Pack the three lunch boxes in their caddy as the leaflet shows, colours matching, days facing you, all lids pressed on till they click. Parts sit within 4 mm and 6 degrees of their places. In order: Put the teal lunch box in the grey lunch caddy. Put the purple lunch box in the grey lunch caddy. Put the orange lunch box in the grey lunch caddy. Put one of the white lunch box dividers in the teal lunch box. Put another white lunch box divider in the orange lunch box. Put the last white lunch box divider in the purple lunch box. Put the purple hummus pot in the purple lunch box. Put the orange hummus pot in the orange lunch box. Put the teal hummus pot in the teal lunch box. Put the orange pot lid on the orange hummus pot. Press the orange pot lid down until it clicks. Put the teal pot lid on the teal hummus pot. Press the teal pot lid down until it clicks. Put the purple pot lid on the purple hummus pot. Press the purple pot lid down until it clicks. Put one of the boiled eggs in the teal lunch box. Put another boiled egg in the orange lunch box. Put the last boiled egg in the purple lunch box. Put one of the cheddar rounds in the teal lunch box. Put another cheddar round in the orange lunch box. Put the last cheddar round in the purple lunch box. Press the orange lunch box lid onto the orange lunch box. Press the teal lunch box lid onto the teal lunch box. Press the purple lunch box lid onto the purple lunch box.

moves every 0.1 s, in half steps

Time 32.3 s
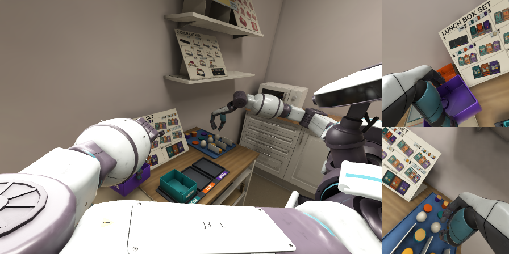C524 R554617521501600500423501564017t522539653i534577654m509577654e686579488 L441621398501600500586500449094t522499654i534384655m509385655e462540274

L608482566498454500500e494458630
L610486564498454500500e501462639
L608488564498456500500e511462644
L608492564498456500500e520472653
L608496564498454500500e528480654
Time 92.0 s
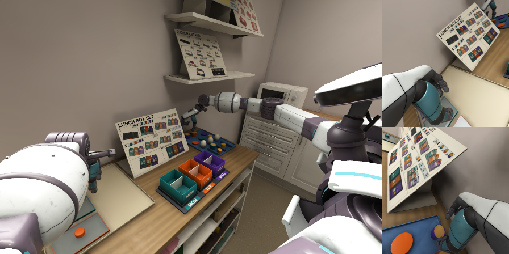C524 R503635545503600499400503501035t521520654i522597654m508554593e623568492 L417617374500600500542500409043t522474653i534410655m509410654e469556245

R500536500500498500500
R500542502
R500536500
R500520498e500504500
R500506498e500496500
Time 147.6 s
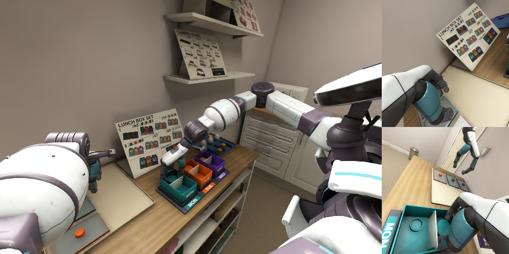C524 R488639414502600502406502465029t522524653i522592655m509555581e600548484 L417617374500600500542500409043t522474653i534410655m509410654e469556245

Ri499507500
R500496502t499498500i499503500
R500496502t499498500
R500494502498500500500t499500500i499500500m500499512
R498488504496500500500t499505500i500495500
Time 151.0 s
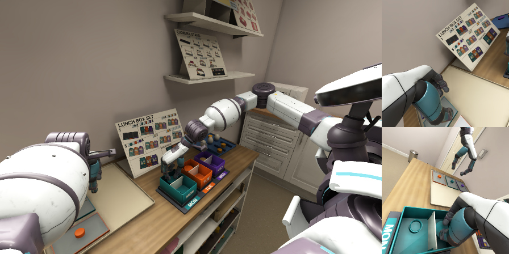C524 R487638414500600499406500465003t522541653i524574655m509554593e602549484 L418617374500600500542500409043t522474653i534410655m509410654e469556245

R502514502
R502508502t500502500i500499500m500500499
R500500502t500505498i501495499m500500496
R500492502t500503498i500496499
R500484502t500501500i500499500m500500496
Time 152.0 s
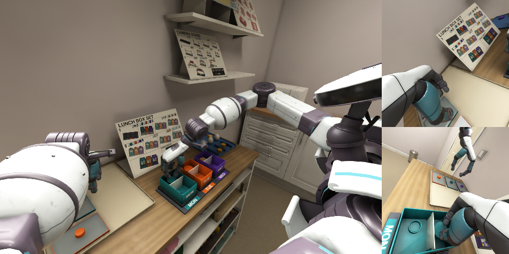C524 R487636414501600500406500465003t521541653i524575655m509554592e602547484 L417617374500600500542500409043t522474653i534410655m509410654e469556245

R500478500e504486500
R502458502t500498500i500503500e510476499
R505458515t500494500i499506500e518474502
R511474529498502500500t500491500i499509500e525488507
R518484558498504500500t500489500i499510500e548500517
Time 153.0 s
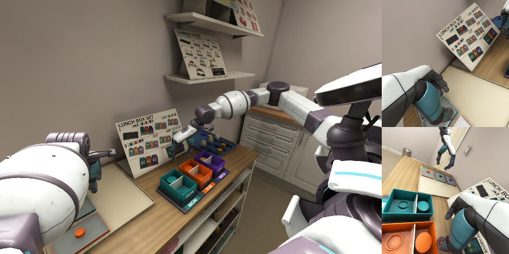C524 R498626445500600498404500472036t521519653i522597655m509554592e626546491 L417617374500600500542500409043t522474653i534410655m509410654e469556245

R541496623500508500500e573522514
R541500623498508498500e567522511
R539498623498508500500e559516508
R542504621500508500500e554520506
R541504623500508500500e550522503
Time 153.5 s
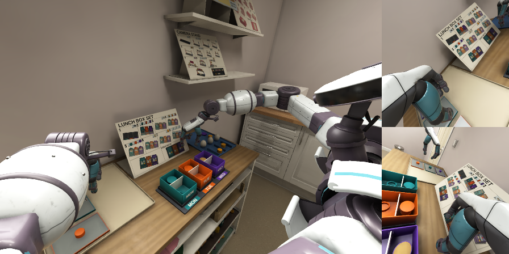C524 R507626474500600497403499478039t521517653i521599655m509554592e644552494 L417618374500600500542500409043t522474653i534410655m509410654e469556245

R541504623500508500500e540520502
R542508621500508498500e530518501
R542514621500508498500e526522501
R540514621500508500500e518526502
R542518621500508500500e514526501
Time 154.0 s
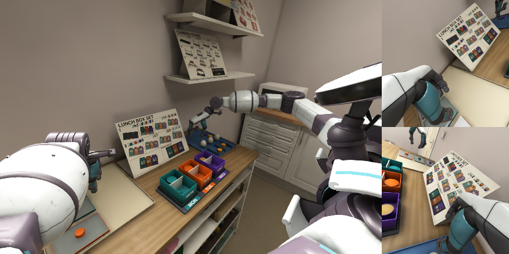C524 R518628507500600496401499485039t521517653i521599655m509554592e652558495 L417617374500600500542500409043t522474653i534410655m509410654e469556245

R542518619500508500500e506518501
R540516621502508498500
R540520621502508498500
R542524619500508498500e480526502
R540522615500508500500e472520503
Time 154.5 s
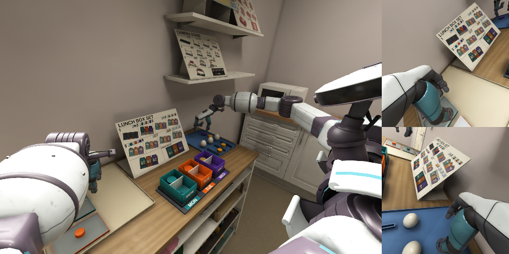C524 R529633542500600494400499492039t521517653i521599655m509554592e651565495 L417617374500600500542500409043t522474653i534410655m509410654e469556245

R537518606502508500500e470516501
R531516588502506500500
R521514567502504498500
R514524544502504498500
R505526525
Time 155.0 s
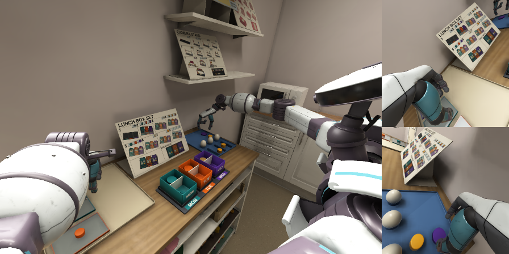C524 R536638564499600494400499497039t521517653i521599655m509554592e642570495 L417617374500600500542500409043t522474653i534410655m509410654e469556245

R503522510
hold
hold
R500498498
R500502498
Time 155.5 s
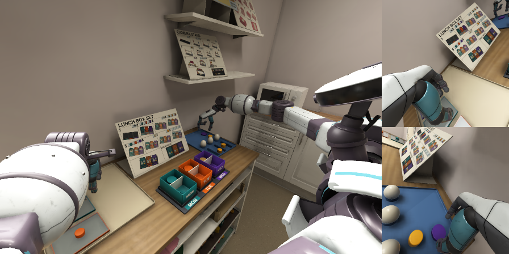C524 R537640565499600495400499497039t521517653i521599655m509554592e641572495 L417617374500600500542500409043t522474653i534410655m509410654e469556245

R500520500
R500538500
R500544498e494514499
R500536498
R500518500
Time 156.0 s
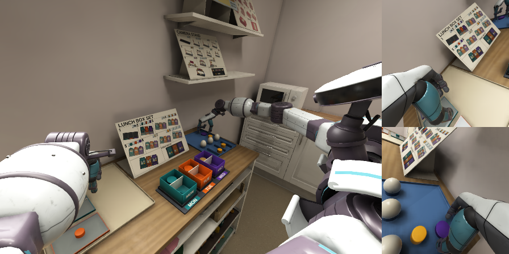C524 R537648565499600495400499497039t521517653i521599655m509554592e640574494 L417617374500600500542500409043t522474653i534410655m509410654e469555245

hold
R500500500
R500500500500500498500t500503500i500498500
Rt500507500i500495500
R500500500t500510500i501492500
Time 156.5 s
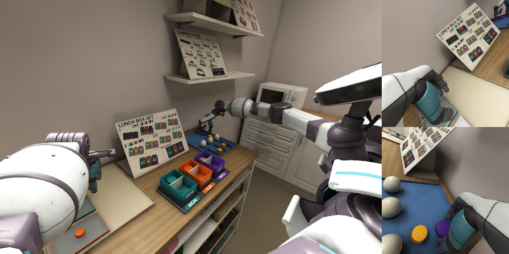C524 R537649565500600495400500497035t521520653i521597655m509554592e640575494 L417617374500600500542500409043t522474653i534410655m509410654e469555245

Rt500511500i501490500
Rt501500500i500498500
Rt500502499i500496499m500500498
Rt500503499i500495499m500499496
Rt500506499i501494499
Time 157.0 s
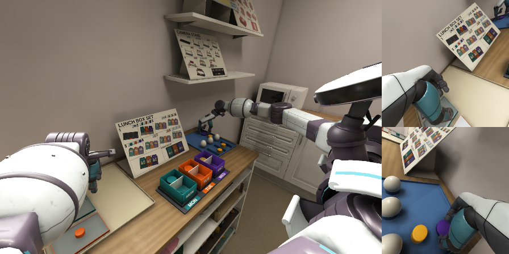C524 R537649565500600495400500497026t522525653i522590654m509554590e640575494 L417617374500600500542500409043t522474653i534410655m509410654e469555245

Rm500500496
Rm500500496
Rm500500496
R500498500m500500496
R500480498
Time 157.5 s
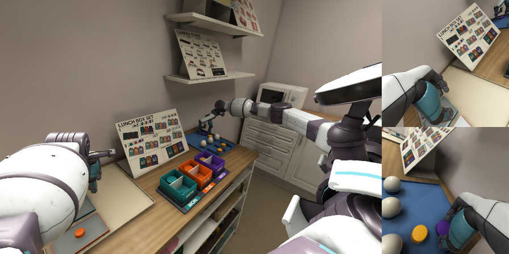C524 R537649565500600495400500497025t521526653i522590654m509554583e640575494 L417617374500600500542500409043t522474653i534410655m509410654e469555245

R499462494m500501497
R499456476500498500500
R495464453500496500500
R494466425500492500500e556470500
R490462402500490500500e558466500
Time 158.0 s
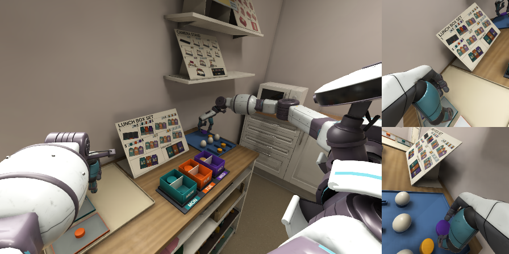C524 R536639553501600496400500493026t521526653i522590654m509555581e649569495 L417618374500600500542500409043t522474653i534410655m509410654e469556245

R490460386498488500500e559466496
R488458380498488500500e551470495
R489464378498488500500e545474495
R487466378498486500500
R487472376498486500500
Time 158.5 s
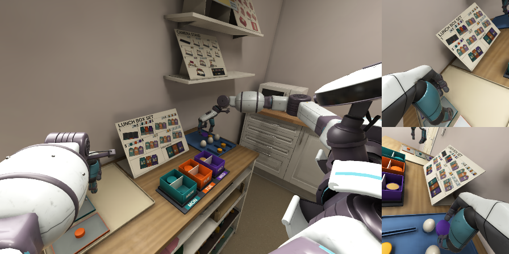C524 R533629520501600497402501482026t521526653i522590654m509555581e662561494 L417617374500600500542500409043t522474653i534410655m509410654e469556245

R487474376498488500500e521482496
R489480376496488500500e512484497
R487484374496488500500e504486498
R487492374498488500500e498492500
R487494374498486500500e496488500
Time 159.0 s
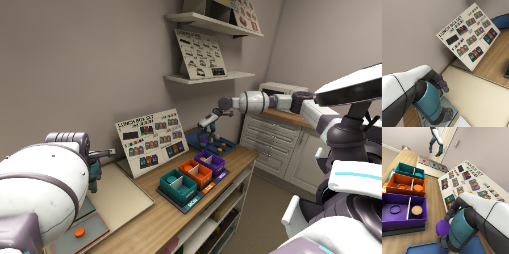C524 R531625487502600497404501472026t521526653i522590654m509555581e665557493 L417618374500600500542500409043t522474653i534410655m509410654e469556245

R488496380498488500500e488490501 Le500502500
R487494392498490502500e482488502
R491508413496492500500
R491506435498492500500
R496524459
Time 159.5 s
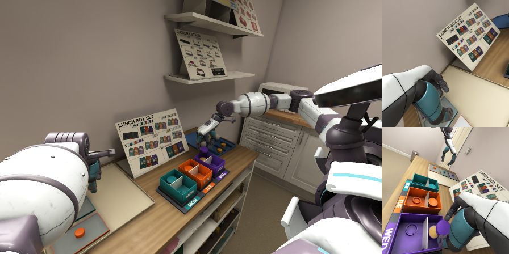C524 R529625465502600496407501464026t521526653i522590654m509555581e661555494 L417617374500600500542500409043t522474653i534410655m509410654e469557245

R500544478
R499552492e494516501
R498548498e496512502 Le502492502
R498528502
hold
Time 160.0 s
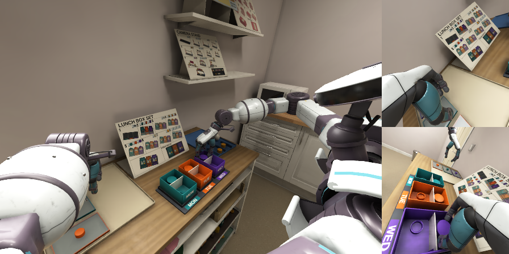C524 R529637462503600496407501464026t521526653i522590654m509555581e659559494 L417618374500600500542500409043t522474653i534410655m509410654e469556245

hold
R502500498
hold
R502502502498500502500
R502504502498500504500
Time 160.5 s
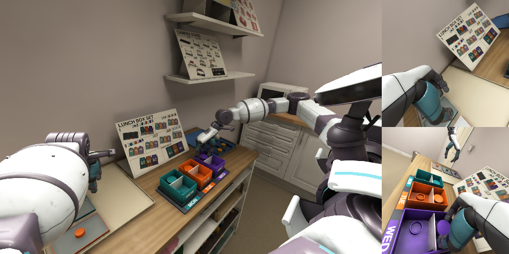C524 R529637462502600495407500464026t521526653i522590654m509555581e660559494 L417617374500600500542500409043t522474653i534410655m509410654e469556245

R502506502
R500506500
R500506500
R500506500
R500504500
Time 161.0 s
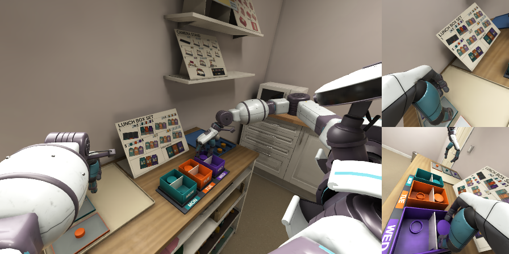C524 R529638462501600495407499464026t521526653i522590654m509555581e660560494 L417617374500600500542500409043t522474653i534410655m509410654e469556245

R500504500
hold
R500502500
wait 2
Rt500503500i500498500
R500498500t500499500i500499500
Ri500501500
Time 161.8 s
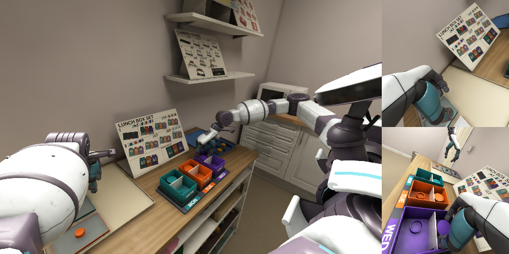C524 R529639462501600495407499464026t521526653i522590654m509555581e660560494 L417617374500600500542500409043t522474653i534410655m509410654e469556245

Rt500499500
Rt500499500i500501500
Ri500502500m500500501
R500498500t500496500i499505500m500499506
Rt500496500
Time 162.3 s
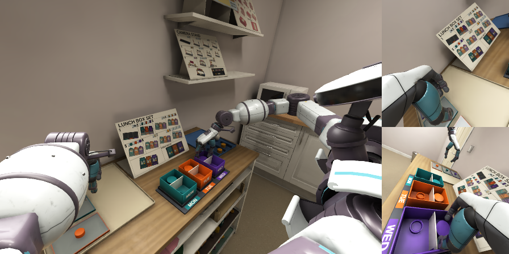C524 R529638462501600495407499464029t521524653i522592654m509554582e660560494 L417617374500600500542500409043t522474653i534410655m509410654e469556245

R500498500t500496500i500503500m500500504
R500496500t500500501i500499500m500501507
R500496500t500504500i500497500m500501505
R500494500t500507500i500494500m500500499
R498488500504500500500i500495499
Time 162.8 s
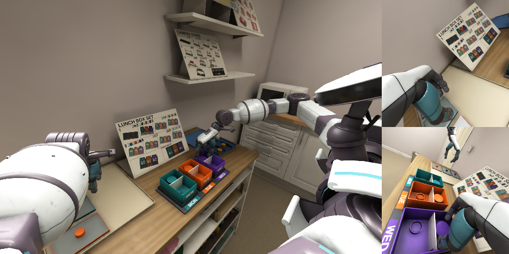C524 R529637462501600495407499464027t522526653i522592654m509554591e660560494 L417617374500600500542500409043t522474653i534410655m509410654e469556245

R496484502508500501500t500499500i500500501m499500502
R496488500t500501500i500498500
Rt500503500i501496500
R500500500i501494500
Rt500505500i501495500
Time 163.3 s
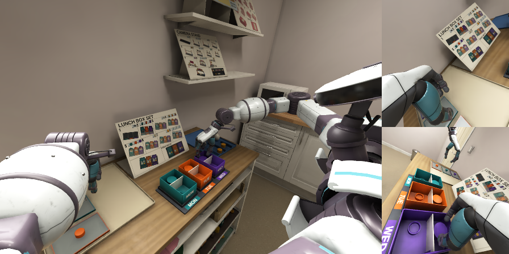C524 R528635462500600498407500464021t522529653i523587655m508554592e660558494 L417617374500600500542500409043t522474653i534410655m509410654e469556245

Rt499507500i500493500
Rt500509500i501491500
Rt500500499i500499500
Rt500504499i500495499m500500498
Rt500501500i500498500m500500501
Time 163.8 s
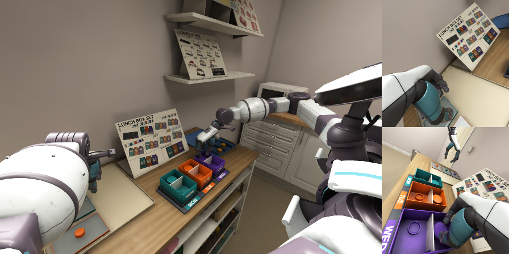C524 R528635462500600498407500464010t521536652i523579654m508554592e660558494 L417617374500600500542500409043t522474653i534410655m509410654e469556245

Ri500497501
Rt500502501i500498501
Rt500503501i500498500
Rt500501500i500496499
Rt500502500i500499500
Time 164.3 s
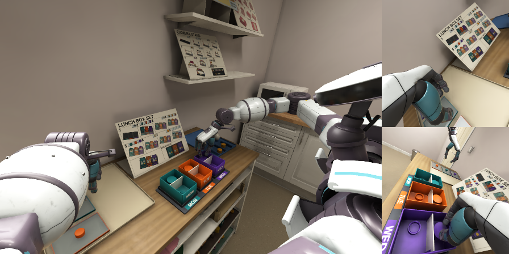C524 R528635462500600498407500464005t522540654i524575655m508554593e660558494 L417617374500600500542500409043t522474653i534410655m509410654e469556245

hold
Ri500501500
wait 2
R500508500502500500500
R500516500
R500518500
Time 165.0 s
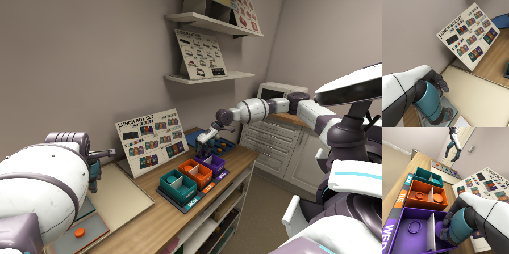C524 R528637462500600499407500464003t522541653i524574655m508554593e660559494 L417617374500600500542500409043t522474653i534410655m509410654e469556245

R500516500
R502514500e500498500
R502518500
Ri500501500
hold
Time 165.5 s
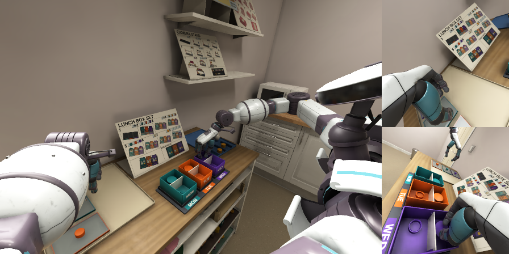C524 R528638462500600499407500464003t522541653i524575655m508554593e659558494 L418617374500600500542500409043t522474653i534410655m509410654e469555245

hold
hold
R502508500t499500500
R500500500
R500492502
R500484502
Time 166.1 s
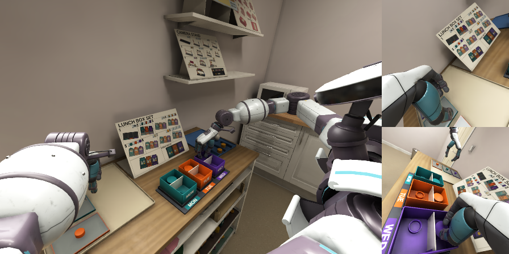C524 R528637462500600499407500464003t521541653i524575655m508554593e660558494 L417617374500600500542500409043t522474653i534410655m509410654e469555245

R502486500
Rt501500500
hold
hold
R498480500
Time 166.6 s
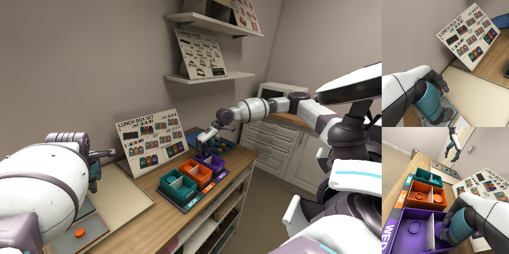C524 R528636462500600499407500464003t522541653i524575655m508554593e660558494 L417617374500600500542500409043t522474653i534410655m509410654e469555245

R500460502t500498500i500502500
R501456510498502500500t500494500i499506500
R504468523494506499500t500491500i499509500e510488497 Le502500500
R503480549490512501500t500490500i498510500e514498497
R504488573486516501500t500489500i499510500e520510498
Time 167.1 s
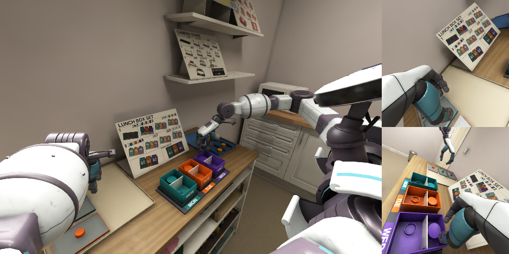C524 R529627467500600495405499468016t522533653i523584655m508554593e663556494 L417618374500600500542500409043t522474653i534410655m509410654e469556245

R508490597482522500500t500489500i499510500e526512497
R512496612478528500500i499507500e522518498 Le498500500
R512500618476530501500e518518498
R514514616476528501500
R511514610479528504500
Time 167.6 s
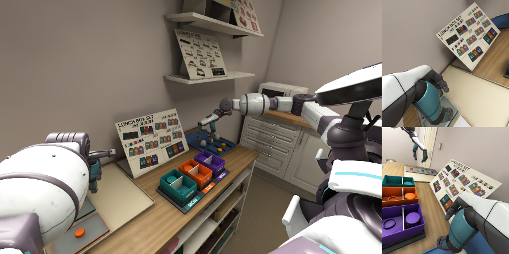C524 R531626495496597475401494492032t521522653i522594655m508554593e668561493 L417617374500600500542500409043t522474653i534410655m509410654e469556245

R512522600481526504500
R510520581486520503500
R508520561490516503500e496512502
R502524536494510501500
R502526520498506500500
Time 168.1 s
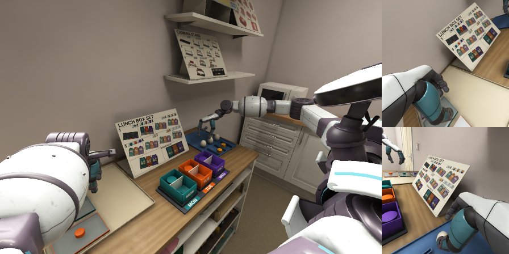C524 R532631514489593464401492510032t521522653i522594655m508554593e668566493 L417618374500600500542500409043t522474653i534410655m509410654e469556245

R501518508
hold
hold
hold
R500520498
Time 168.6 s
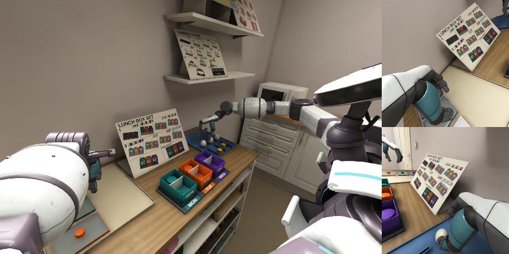C524 R532633515488593464401492511032t521522653i522594655m508554593e667567493 L417617374500600500542500409043t522474653i534410655m509410654e469556245

R500538498
R500546498
R500538500
R500522500
hold
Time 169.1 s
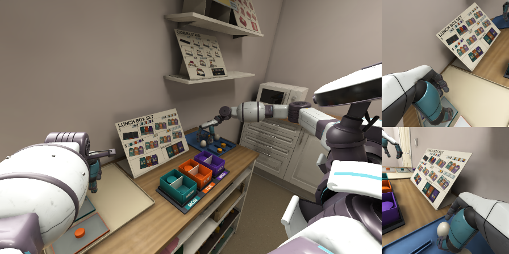C524 R532643515489593464401492511032t521522653i522594655m508554593e667571493 L417617374500600500542500409043t522474653i534410655m509410654e469556245

R500498500502502502500
Rt500503500i500498500e502492500
R502500500500500500500t500507500i500495500
Rt500510500i501492500
Rt500511500i501490500
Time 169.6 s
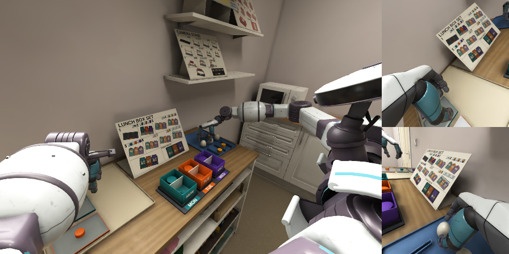C524 R533642515488593464401491512025t522527653i522591655m508554593e667570493 L417617374500600500542500409043t522474653i534410655m509410654e469556245

Rt500500499i500499500
Rt500502499i500497499m500500498
Rt500505498i500494498m501499496
Rt501508499i501492499
Rm500500496
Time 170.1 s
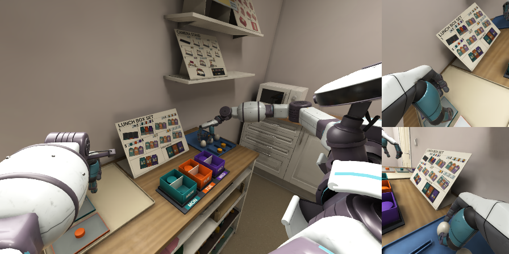C524 R533642515488593464401491511016t522532652i523583654m509554590e667570493 L417617374500600500542500409043t522474653i534410655m509410654e469556245

Rm500500496
Rt500507499i501493499m500500496
Rt500508499m500500496
Ri501492498m500500496
R498498500
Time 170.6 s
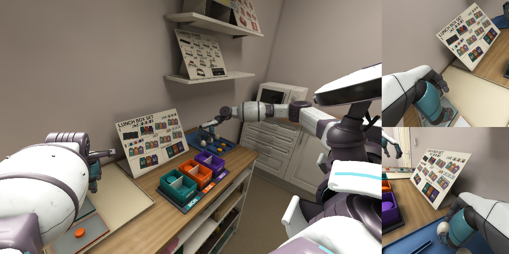C524 R533642515488593464401491511015t522533653i523583655m509554583e667570493 L417617374500600500542500409043t522474653i534410655m509410654e469556245

R498476500m500500496
R498450498
R497438492t501507498m500501498
R494442479t500503499i500498500m500502499
R488456459t500502500i500498500e506474499
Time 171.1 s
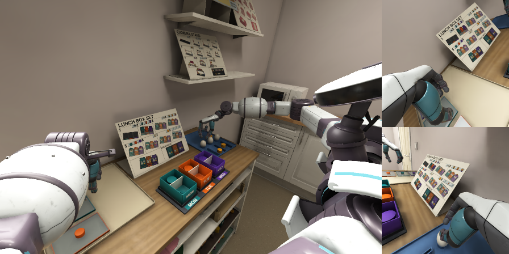C524 R532631513488593465401491511003t522542651i524575653m509555579e669567493 L417617374500600500542500409043t522474653i534410655m509410654e469556245

R485472454t499495502i499504502m500499514e504476498
R491490473t499497501i499504501m500499514
Rt499496501i499504501m500498507
Rt500498501m499501503
hold
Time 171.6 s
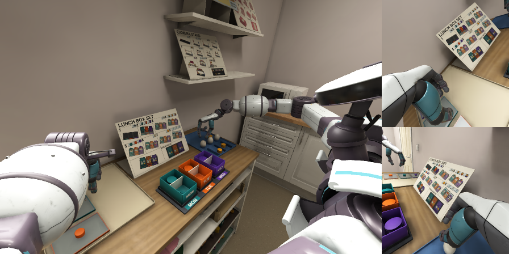C524 R530627507488593465401492512009t521537653i523579655m509553591e669564493 L417617374500600500542500409043t522474653i534410655m509410654e469555245

R500496500m500501502 L500500500
R500486500
R501482506t500498500i500502500
R506490517t500494500i499505500
R509504527t500491500i499508500
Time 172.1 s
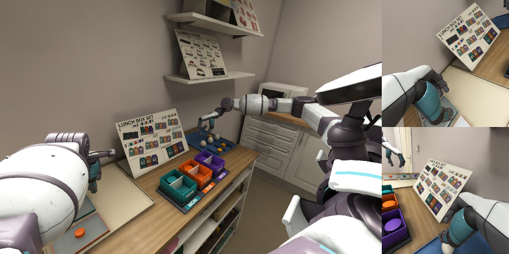C524 R530625508488593465401491512013t521534654i523582655m509554593e669563493 L417617374500600500542500409043t522474653i534410655m509410654e469555245

R511524533t500489500i498510500
R509536533t500491500i499509500
R506538523i499506500
R503532510e494508501
R502518504
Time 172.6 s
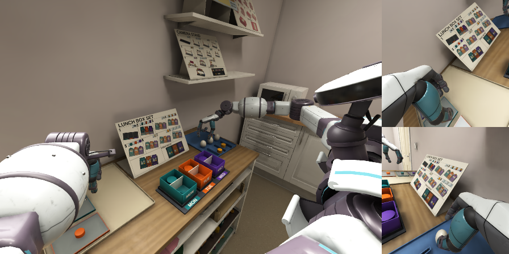C524 R532632515488593464401491511031t521523654i521594655m509554593e668567493 L417618374500600500542500409043t522474653i534410655m509410654e469555245

hold
hold
R498520498
R496540498498500500500
R498548498
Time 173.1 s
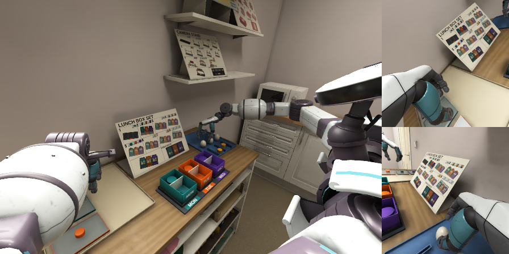C524 R532636515488593464401492511031t521522654i521594655m509554593e667569493 L417617374500600500542500409043t522474653i534410655m509410654e469555245

R498536500
R500520500
hold
hold
Rt500505500i500498500
